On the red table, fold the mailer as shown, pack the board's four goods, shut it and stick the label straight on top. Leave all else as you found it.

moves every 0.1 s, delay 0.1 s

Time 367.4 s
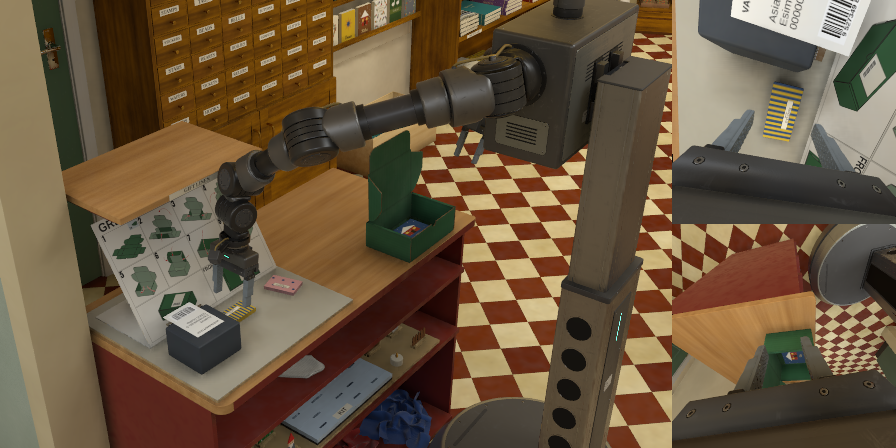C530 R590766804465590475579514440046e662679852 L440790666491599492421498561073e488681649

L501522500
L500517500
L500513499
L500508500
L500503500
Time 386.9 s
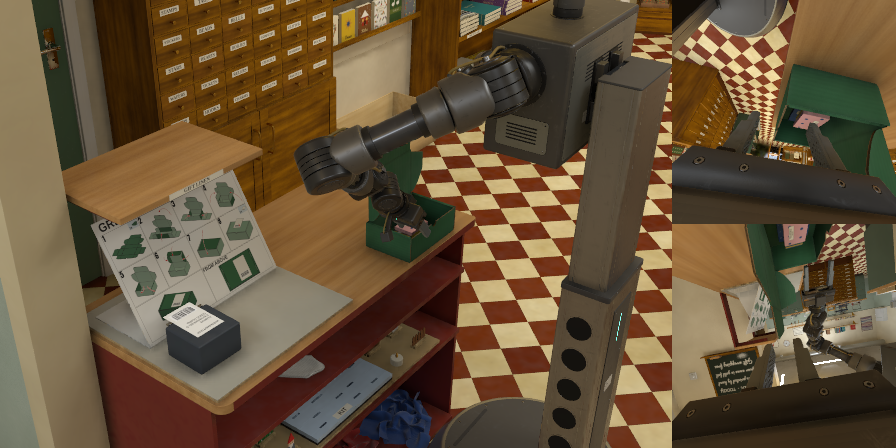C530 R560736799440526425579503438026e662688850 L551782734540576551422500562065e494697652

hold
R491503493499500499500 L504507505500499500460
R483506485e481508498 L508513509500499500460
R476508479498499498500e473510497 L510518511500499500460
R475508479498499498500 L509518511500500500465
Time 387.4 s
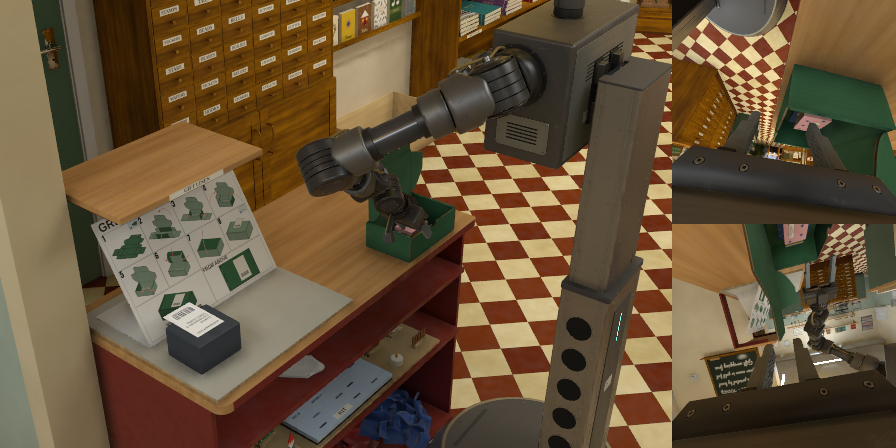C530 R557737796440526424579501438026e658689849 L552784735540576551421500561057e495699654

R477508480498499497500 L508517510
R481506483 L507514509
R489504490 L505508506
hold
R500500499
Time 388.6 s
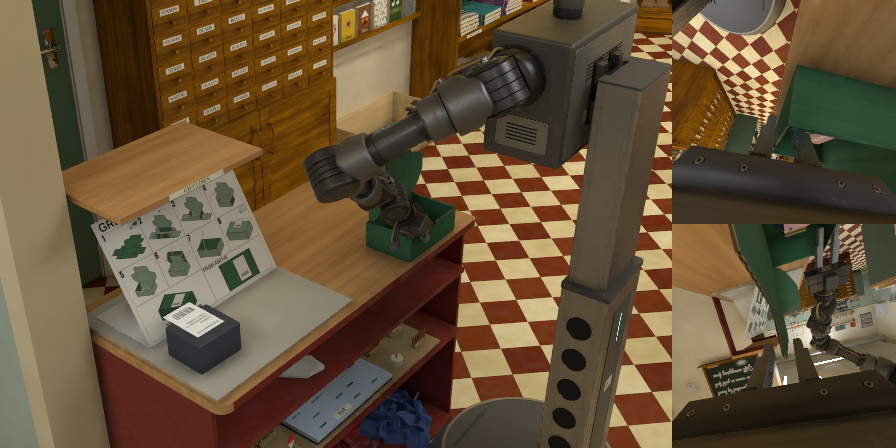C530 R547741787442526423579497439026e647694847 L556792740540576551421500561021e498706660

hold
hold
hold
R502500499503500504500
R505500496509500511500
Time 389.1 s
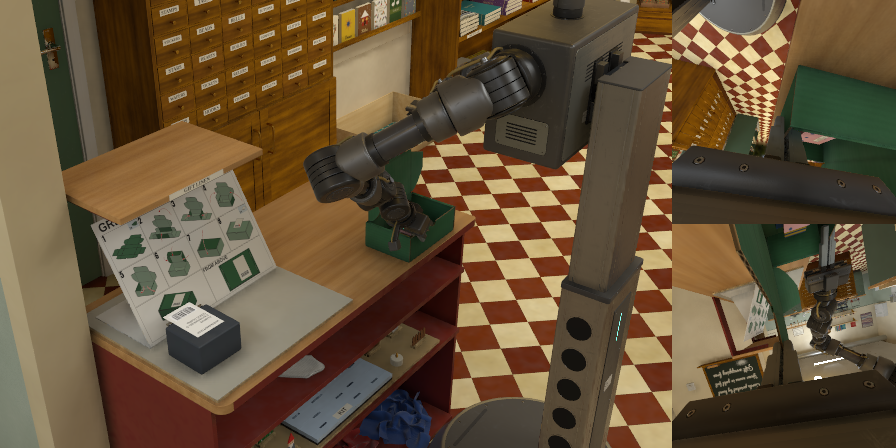C530 R547741787442526423579498439002e647694847 L556792740540576551421500561003e498706660

R509502493516500520500
R512504491522500528500
R513506491526500533500e520507497
R512509491528500535500e518510495
R510512492528500536500e515514493 L500500499500500500500
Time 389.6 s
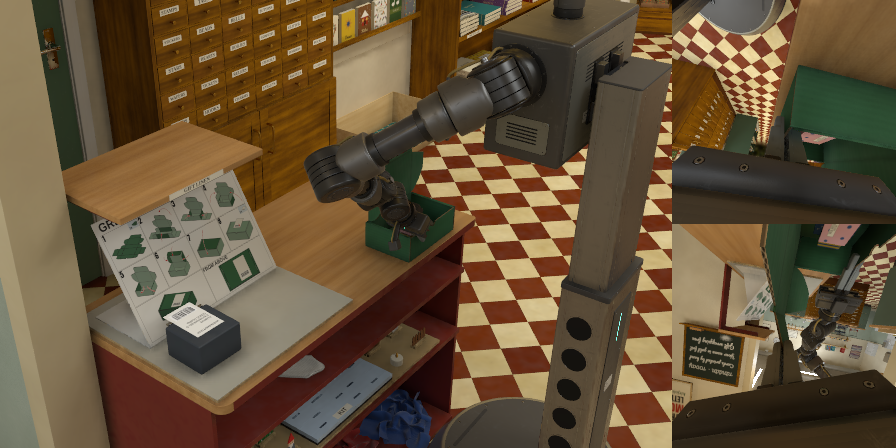C530 R552742783431523431570548446002e654696846 L556792740539577551421500561003e498706660

R509514493528500535500 L500500499
R508516494528500535500
R506517495528500535500
R504518497528500534500
R502518499528500534500
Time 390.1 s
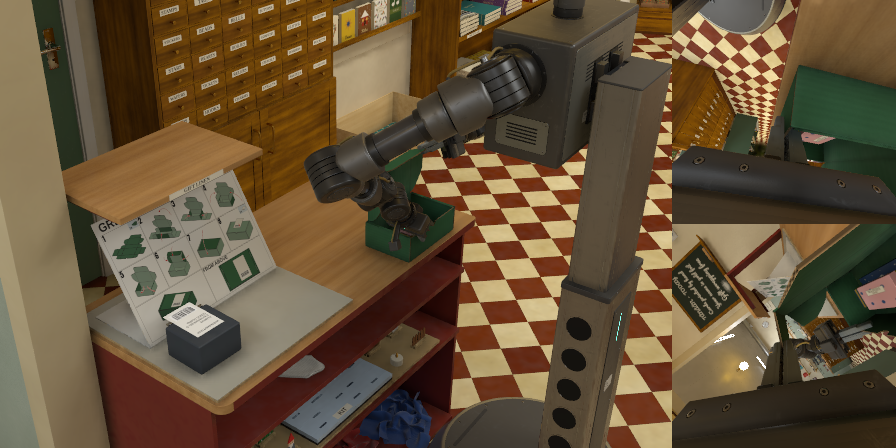C530 R556749780421507439524595481002e660705842 L556792740539576551421500561003e498706660

R500519500528500534500
R498519502528500534500e485520486
R496518504528500534500e480520486
R494517505528501534500e478520484
R492515506528501534500
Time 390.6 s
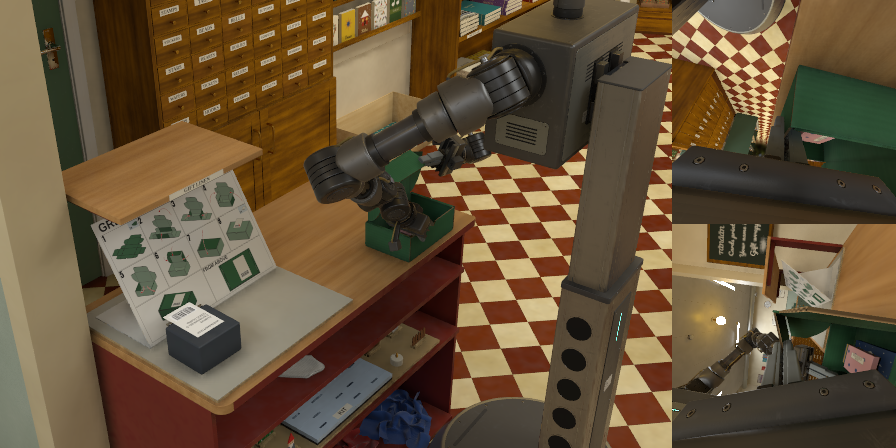C530 R555757780423488437466590526002e655716834 L556792740539576552421500561003e498706659

R491513508527501533500
R491510508524501530500
R493507506519501524500
R497503503509500511500
R502498499495500495500
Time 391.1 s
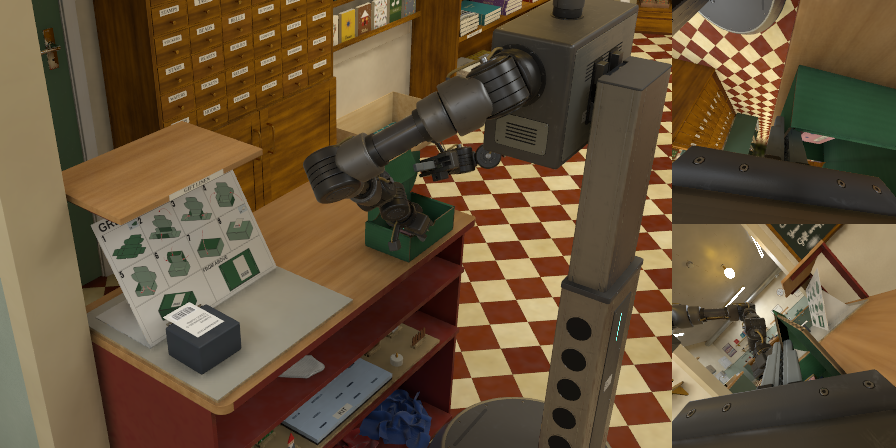C530 R551763783431478431431548554002e644724825 L556792740540576551421500561003e498706660

R506493495484500480500
R510489493476500471500
R510486492472500466500
R509484493471500464500
R507484495474499468500
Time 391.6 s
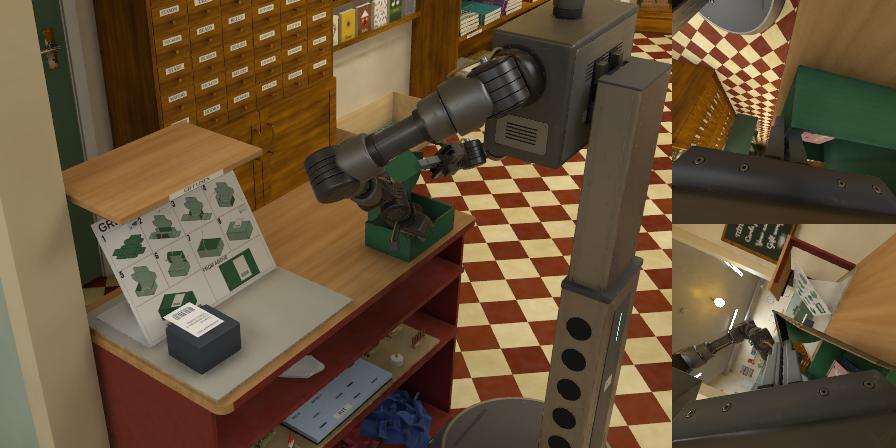C530 R554759781423487437458585533002e652719831 L556792740539576551421500561003e498706660

R505487496479499474500e513482514
R503491498486499483500e506487509
hold
hold
hold
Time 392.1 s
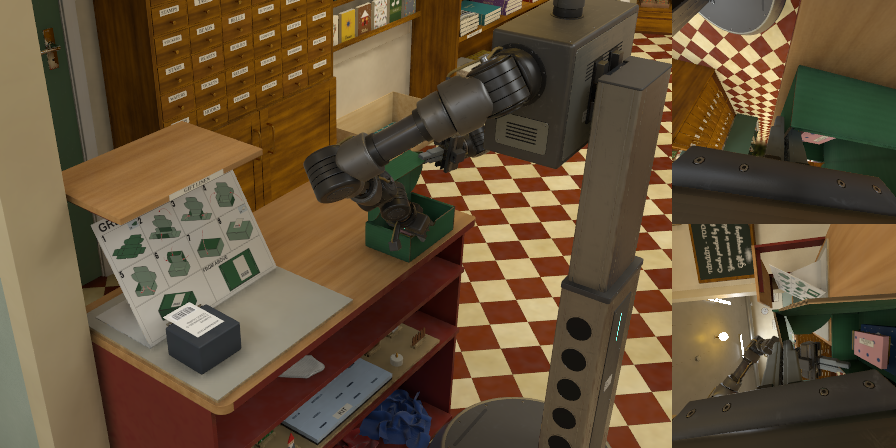C530 R556754779420496440488599509002e658712837 L556792740539576551421500561003e498706660

R501500500499499500540
R501500500500499500540
R501500500500500499540
R501500500500500500532
hold
hold
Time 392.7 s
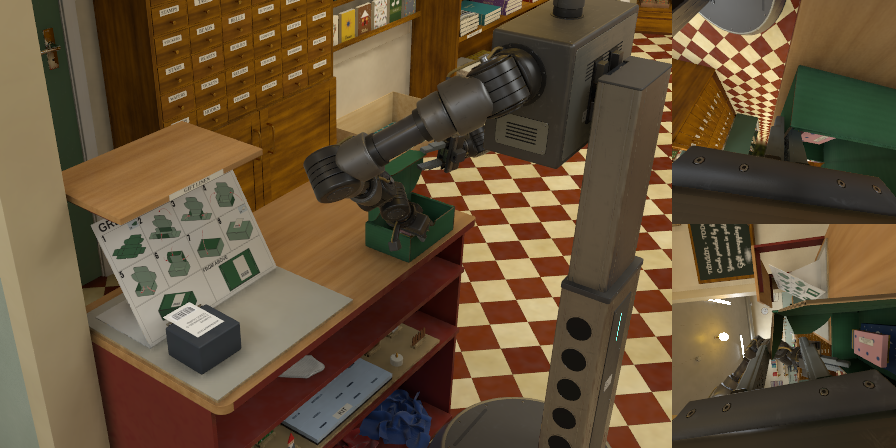C530 R556754780421496439488599509046e658712837 L556792740539576551421500561003e498706660

R501499501
R508499510
R515500520499500498500
R516503529495501492500
R513505532490502485500
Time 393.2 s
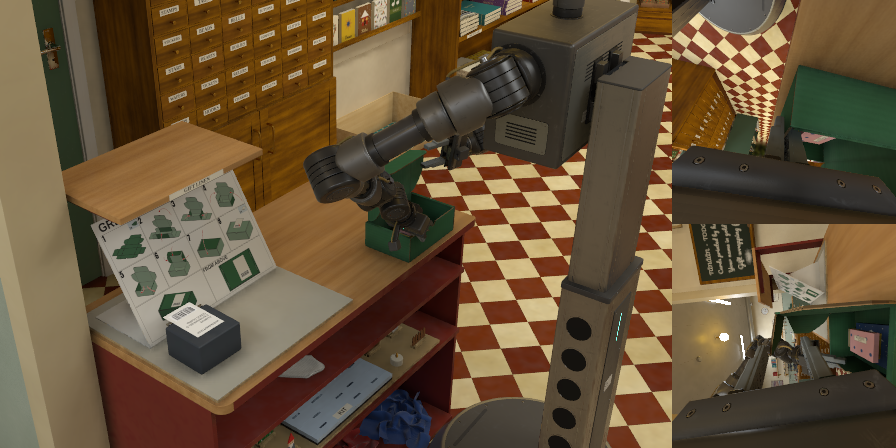C530 R560754785421497439490599508046e661711838 L556792740540576551421500561003e498706660

R505507531487503479500
R499508527485504475500
R495508524484504473500
R495508523483504473500
R496508523483504473500e495484510
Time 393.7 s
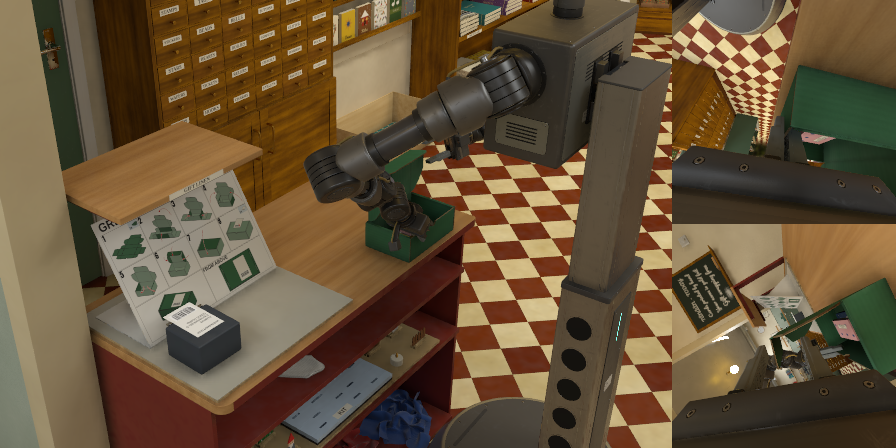C530 R561758799419515443529594484046e666704842 L556792740539576551421500561003e498706660

R497509523483504473500e492484510
R497508522484504474500
R496508521484504473500
R495509518484504473500
R493511513484504473500
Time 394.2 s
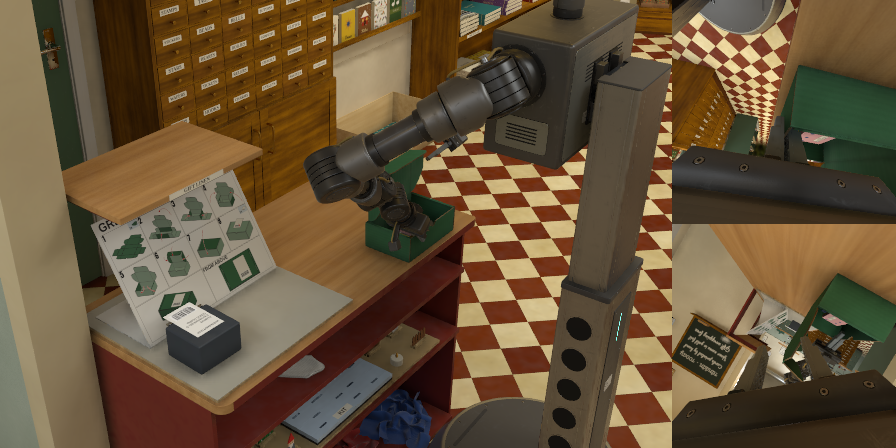C530 R559762810427535441564564458046e662697846 L556792740539576551421500561003e498706660

R491513508483504473500
R488514503483504474500
R486516497484504474500
R486516491485504475500
R493513479489503482500
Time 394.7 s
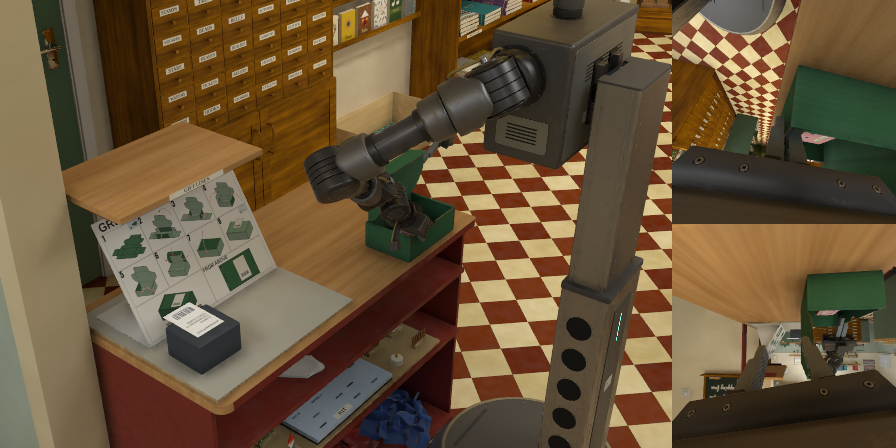C530 R553769812442548434579515441046e648696846 L556792740539576551421500561003e498706660

R500509467494501490500
R507507460e504507497
R508506459499500500500
R501504459497500503500
R491502459494500505500
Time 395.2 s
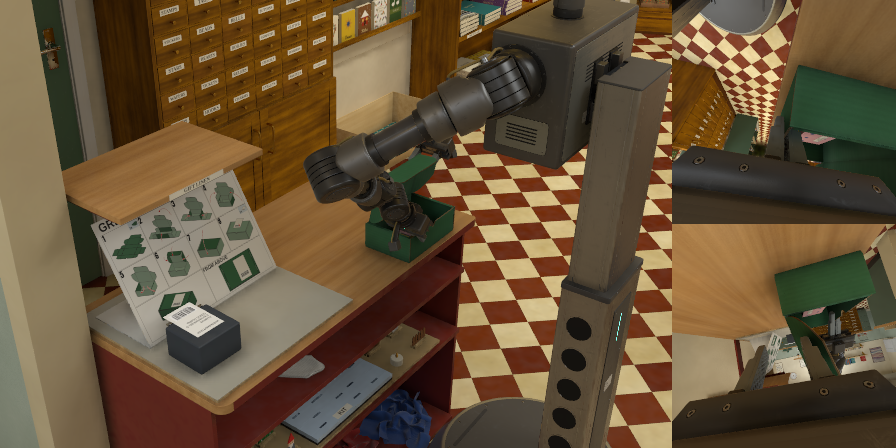C530 R555774796447549431579500439046e644700844 L555792740539577551421500561003e498706659

R481500468493500506500
R478499479493500506500
R483498490495500505500
R494500498
R506500509
